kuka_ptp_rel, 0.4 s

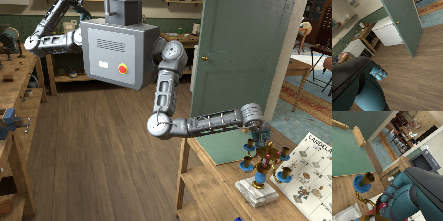R joints -41 4 93 113 76 -80 -62, 18 -685 266, 5 -24 -97, 97 -21 10, 7, tips 15 36 125, 24 59 126, 6 57 125, -10 42 58. L joints -35 69 84 124 90 -102 13, 325 501 572, 0 0 -100, -100 0 0, 96, tips 15 12 123, 21 -106 124, 4 -106 125, -13 -107 122. Torso joints 565. Base. Camera -964 -666 861, 81 36 -46, 43 -90 6

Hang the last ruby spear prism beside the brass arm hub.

R: PTP_REL {A1 0.23, A2 -0.33, A3 -0.43, A4 -0.38, A5 -0.24, A6 0.48, A7 -0.64}
R: GRIP(0.0)
